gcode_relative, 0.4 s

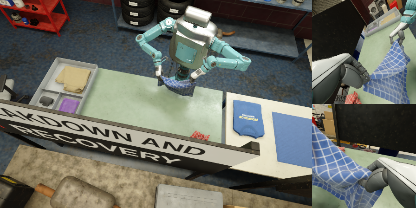R 471 -49 205, -8 53 -85, 99 15 0, 0, tips 16 45 121, 21 56 125, 4 50 122. L 473 208 378, -1 0 -100, -85 52 0, 0, tips 16 -43 122, 20 -54 125, 4 -52 124. Base. Camera 1387 331 1585, -42 -20 -89, -51 86 5

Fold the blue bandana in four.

T1 G91 G1 X41.8 Y4.0 Z-34.9 A-2.3 B-1.5 C-0.1 S0.0
T2 G91 G1 X41.2 Y5.8 Z-36.1 A-1.8 B-3.0 C0.0 S0.0
